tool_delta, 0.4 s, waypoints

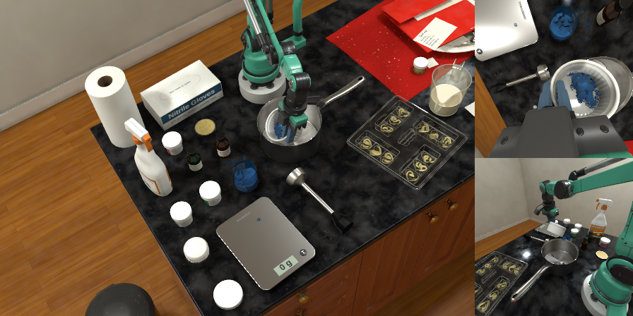R 10 1141 857, -18 98 -11, -49 1 87, 9. Camera 1314, -8 82 57, 99 10 0

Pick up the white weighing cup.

R454530520496469540491
